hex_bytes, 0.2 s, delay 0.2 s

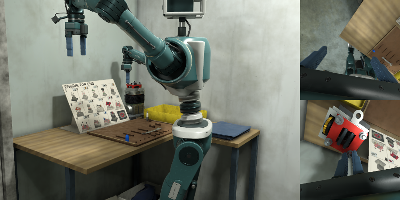R -146 262 2161, 1 100 1, -2 1 -100, 12. L -300 47 1326, 0 100 0, 23 0 97, 110. Base. Camera 1330, 0 18 98, 100 -2 0

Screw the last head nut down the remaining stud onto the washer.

8008008008017FE825FFF800800800800800800000800800800
